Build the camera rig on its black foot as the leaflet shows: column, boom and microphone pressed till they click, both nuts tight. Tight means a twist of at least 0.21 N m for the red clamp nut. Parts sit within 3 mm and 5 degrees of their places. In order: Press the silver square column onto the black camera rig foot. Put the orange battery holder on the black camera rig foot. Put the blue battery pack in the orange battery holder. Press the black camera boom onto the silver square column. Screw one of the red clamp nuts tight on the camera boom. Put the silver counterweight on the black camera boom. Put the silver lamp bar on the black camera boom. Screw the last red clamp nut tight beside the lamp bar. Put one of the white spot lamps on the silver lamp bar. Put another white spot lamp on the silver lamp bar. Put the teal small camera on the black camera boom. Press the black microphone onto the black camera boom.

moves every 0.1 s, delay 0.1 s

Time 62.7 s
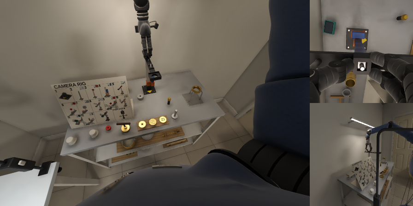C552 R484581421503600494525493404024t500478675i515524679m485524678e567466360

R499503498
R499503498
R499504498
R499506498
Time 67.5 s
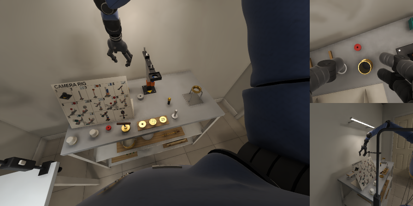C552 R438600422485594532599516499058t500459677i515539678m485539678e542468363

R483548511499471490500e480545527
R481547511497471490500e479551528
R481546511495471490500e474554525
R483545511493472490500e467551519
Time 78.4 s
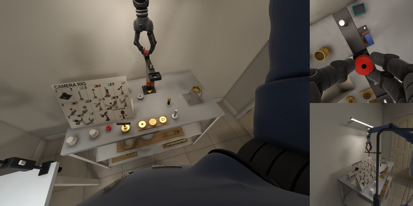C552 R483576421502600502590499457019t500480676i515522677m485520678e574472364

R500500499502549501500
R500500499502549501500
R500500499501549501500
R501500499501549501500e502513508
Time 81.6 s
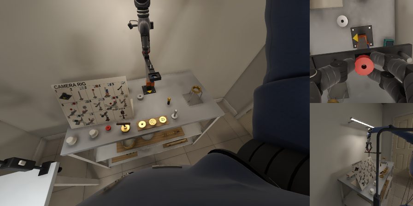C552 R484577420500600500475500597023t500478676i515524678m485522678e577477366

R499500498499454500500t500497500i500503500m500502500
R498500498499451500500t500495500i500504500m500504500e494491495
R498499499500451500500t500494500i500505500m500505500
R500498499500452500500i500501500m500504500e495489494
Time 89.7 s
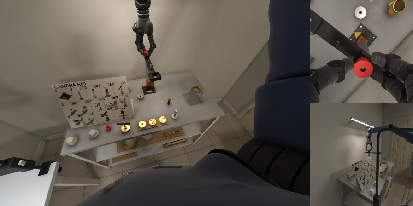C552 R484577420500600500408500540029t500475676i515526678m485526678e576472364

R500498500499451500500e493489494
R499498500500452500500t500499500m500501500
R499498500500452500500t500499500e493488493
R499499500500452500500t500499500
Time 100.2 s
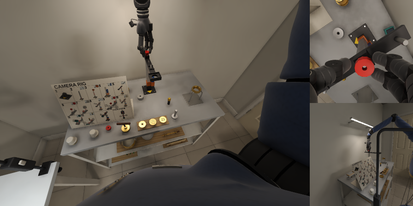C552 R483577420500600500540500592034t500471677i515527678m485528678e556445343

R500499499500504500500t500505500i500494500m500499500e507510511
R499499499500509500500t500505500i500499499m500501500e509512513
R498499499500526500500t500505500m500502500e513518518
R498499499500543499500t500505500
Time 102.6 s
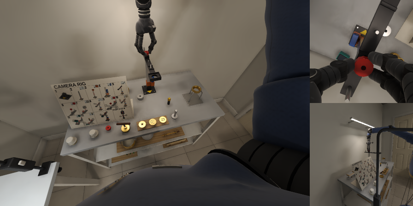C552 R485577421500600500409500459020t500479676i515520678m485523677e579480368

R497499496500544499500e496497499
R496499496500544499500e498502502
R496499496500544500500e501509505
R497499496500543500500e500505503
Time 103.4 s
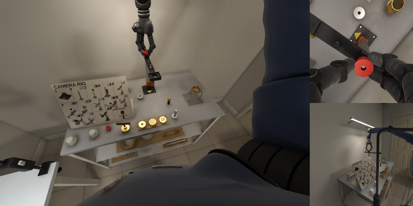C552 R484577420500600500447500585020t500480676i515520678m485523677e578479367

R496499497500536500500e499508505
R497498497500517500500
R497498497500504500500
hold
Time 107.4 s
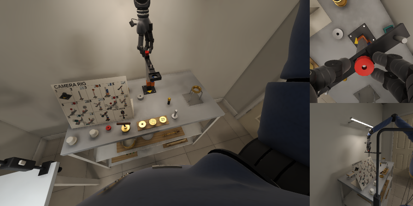C552 R483577420500600500540500591035t500471677i515528678m485528678e556445342

R499499499500500500500
hold
Rt500502500i500498500m500498500
R499499499500501500500t500505500i500495500m500495500
R500499500500502500500t500505500i500495500e504507508
R500499499500504500500t500505500i500495500m500501500e508510511
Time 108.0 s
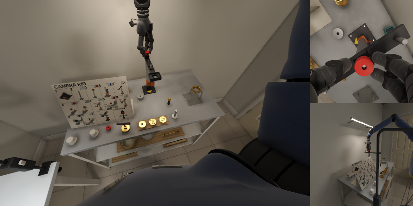C552 R483577420500600500541500591029t500474677i515525678m485526678e557445343

R500499499500506500500t500505500i500495500m500501500e509511512
R498499499501520499500t500505500i500499500e518523522
R497499499501538499500t500506497i500495498m500494498e529540536
R499500499500548500500t500515494i500487495m500486496
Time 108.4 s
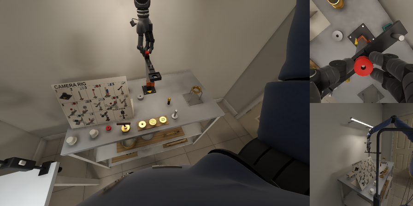C552 R483577420500600500561500579023t500479677i515522679m485527678e566455352

R499500500500552500500t500522489i500479491m500478492
R498499499500552499500t500524489i500480492m500479493
R498498498500550499500t500524489
R499499498500549500500
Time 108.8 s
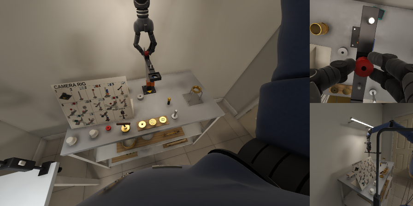C552 R483577421500600500599500514019t500480676i515519677m485524677e571464358

R499499498500549500500m500479493
R499498498500549499500
R498498498500549499500e502515510
R498499497500549500500
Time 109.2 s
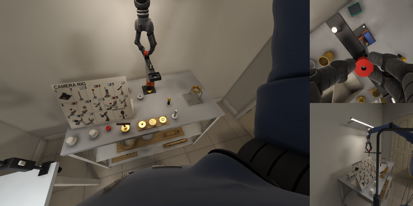C552 R483577421500600499577499436019t500480676i515520677m485523678e573470362

R499498497501549500500
R498499497500548500500e502513508
R497499497500542500500e497502502
R497498497500532499500e493491495
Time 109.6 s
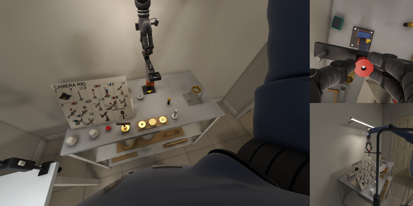C552 R484577422500600499523499403019t500480676i515519677m485523678e575474364

R497498497500527499500e492487493
R497498497501525500500
R497498497501525500500e501503502
R497498498500525500500e499502501
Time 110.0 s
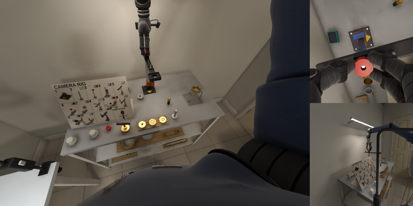C552 R484577422500600500482500402019t500480676i515519677m485523678e575471363

R497498498500525500500e496495497
R497498498500525500500
R497498498500525500500e501504503
R497498498501525500500
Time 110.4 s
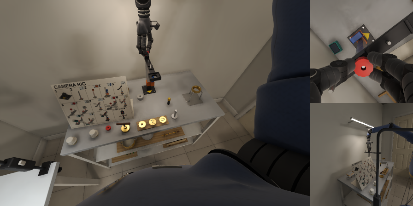C552 R485577421500600499446499416019t500480676i515519677m485523678e575470363

R497498498501525500500e501505503
R497498498500525500500e499502501
R497498498500525500500
R497498498500525500500e499501501
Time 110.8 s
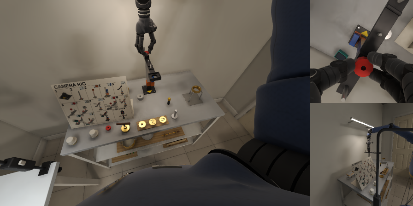C552 R485577421500600499415500447019t500480676i515519677m485523678e575471363

R497498498500525500500e496494497
R497498498501525500500
R497498498501525500500e501504502
R497498499500525500500
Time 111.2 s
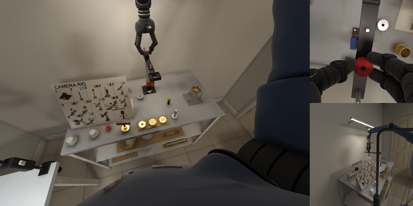C552 R485578421500600500402500478019t500479676i515518677m485523678e576471363

R497498499500525500500e500505504
R497498499500525500500e498496498
R497498498501525500500e497495497
R497498498501525500500
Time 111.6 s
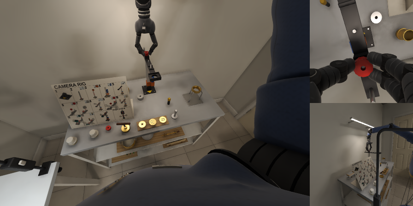C552 R484577420500600499401500516019t500479676i515518677m485523678e575470362

R498498499500525500500
R498498499500525500500i500483494e499502502
R498498499500520500500e496495497
R499498498500494500500e501505503
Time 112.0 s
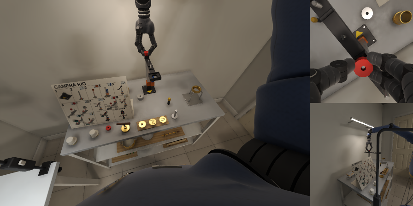C552 R484577420500600500415500553019t500479676i515518677m485523678e575470362

hold
hold
hold
hold
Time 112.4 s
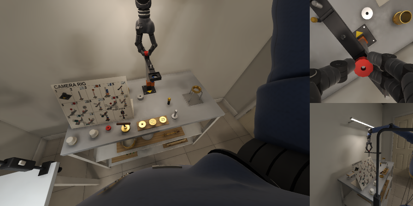C552 R484577420500600500410500544019t500480676i515518677m485523678e577472363

R499499499500507500500e494493496
R499499498500515500500e493492496
R498498498500519499500
R499499499500518500500
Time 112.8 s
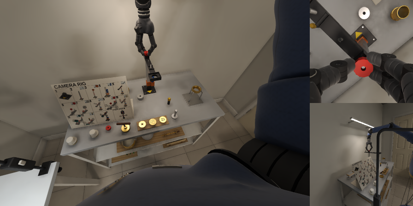C552 R484577420500600500421500562019t500479676i515518677m485523678e575469362

R499499499500512500500
hold
hold
hold
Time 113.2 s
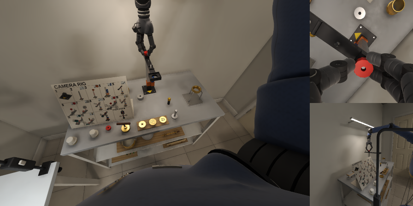C552 R484577420500600500425500567019t500479676i515517677m485524678e576471363

R500499499500500500500t500513495i500492497m500489496
R500500499500499500500t500501500i500500501m500499500
Rt500499500i500501500m500501500
Rt500498500i500502500m500502500
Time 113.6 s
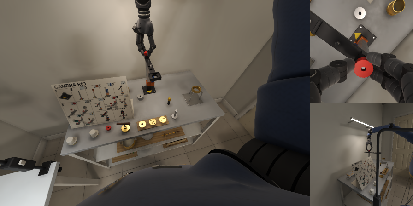C552 R484577420499600500424500566022t500478677i515518678m485525678e576471363

Rt500497500i500504500m500503500
Rt500493500i500510500m500506500
Rt500493500i500511500
Rm500501500
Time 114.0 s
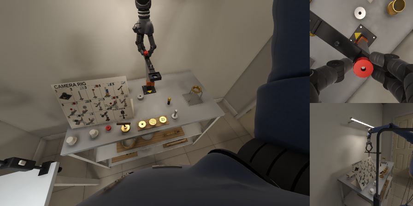C552 R484578420500600499425500566035t500471676i515527678m485531678e576471363

R499497498t500496500i500505500m500501500
R499494498t500489500i500511500m500509500
R498490497t500482500i500518500m500518500
R494484494500499500500t500483500i500517500m500517500e494492496
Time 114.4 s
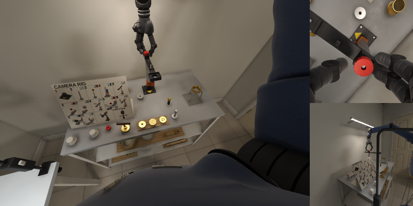C552 R484575419499600499425500566064t500456677i515543678m485543678e576470362

R488481489499497501500e492491495
R477487482497493502500e488496499
R467497477496490502500e483502504
R460508478495488503500e477508509
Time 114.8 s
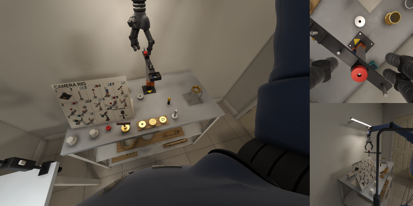C552 R473572412497600495418500557078t500449677i515550678m485549678e571467361

R456516482495487503500e473513513
R457524488495487503500e468518516
R459530493494487503500e466522517
R464536498494487503500e466527518
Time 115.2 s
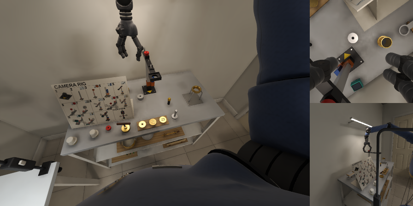C552 R457581407495599487409501541078t500449677i515550678m485549678e557473366

R469541500494487503500e467529517
R476545500495487503500e471530516
R483547499495487503500e475531516
R493549497495487502500e481531515
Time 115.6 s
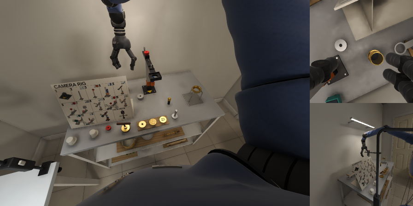C552 R446601408496597477402501522078t500449677i515550678m485550678e543484373

R501550494495487502500e486531514
R511548492494487501500e492528512
R518545489494487501500e496525511
R524542487495487500500e500521509
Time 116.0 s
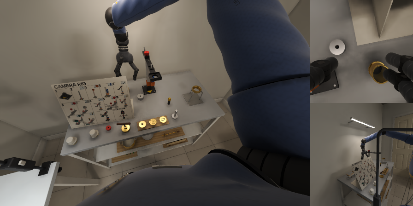C552 R452625404501594467400500499078t500449677i515550678m485550678e540496378

R528539485495487500500e502521508
R530534485495488500500e508526510
R531530485495489499500e509526510
R524521489496491499500e506522508
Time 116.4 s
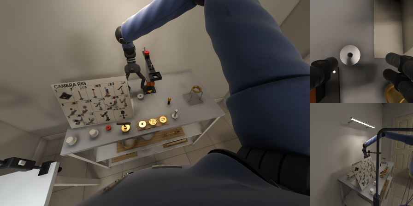C552 R463638398506592461401500483078t500449677i515550678m485550678e544505381

R515513492497494499500e504520507
R507505495e501513504
Re498506502
hold
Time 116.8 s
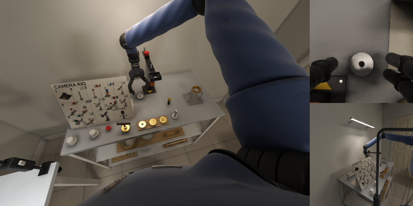C552 R468642396509591459402500478078t500449677i515550678m485550678e546510383

R499498499
R499501499t500504500i500496500m500496500
R499508499t500505500i500495500m500495500
R499516498t500505500i500495500m500495500
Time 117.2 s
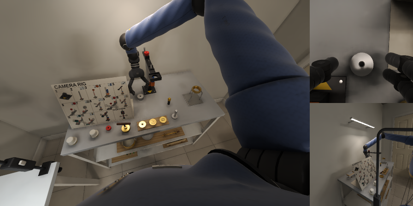C552 R468644396509591459402500478073t500452677i515547678m485547678e545511384

R500524498t500505500i500495500m500495500
R500527498t500505500i500495500m500495500
R499520499t500505500i500495500m500495500
R499511498t500505500i500495500m500495500
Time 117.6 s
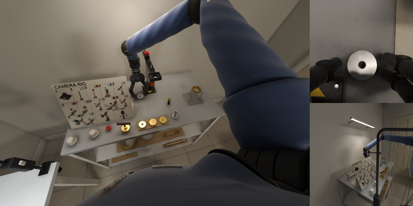C552 R468655396509591459402500478060t500458677i515541678m485541678e544519385

Rt500505500i500495500m500495500
R500500498t500505500i500495500m500495500
Rt500505500i500495500m500495500
Rt500505500i500495500m500495500
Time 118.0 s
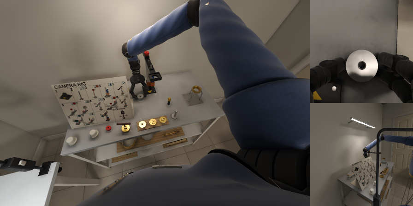C552 R468656396509591459402500478049t500464677i515535678m485536678e544520386

Rt500501500i500495500m500495500
Ri500495500m500495500
Ri500501500m500494500
Rt500511497i500494498m500493498
Rt500522494i500486496m500486496
Rt500529490i500479494m500480494
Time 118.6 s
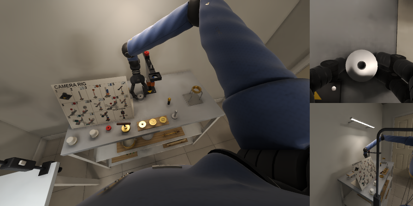C552 R468656396509591459402500478044t500466676i515532678m485533678e545520386

Rm500479494
Rt500527490i500478494m500478494
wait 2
R499496499
R499491500
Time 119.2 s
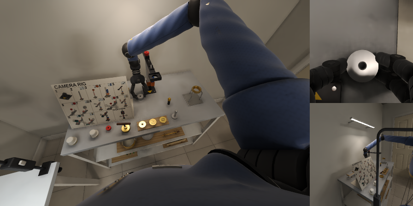C552 R468656396509591459402500478043t500467676i515532678m485532678e545519386

R496481501500501499500
R493471502500504499500e497485496
R486460506500509500500e500484496
R481455509500513500500e502486496
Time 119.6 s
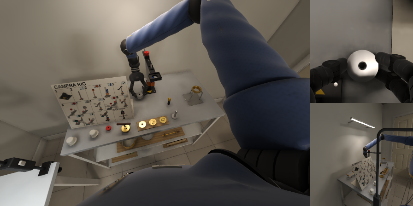C552 R466647397508591459402500482043t500467676i515532678m485532678e546513384

R478453510500515500500e501489497
R477453509500516500500e501490497
R477452509500517500500e502489497
R478451507500517500500e503489497
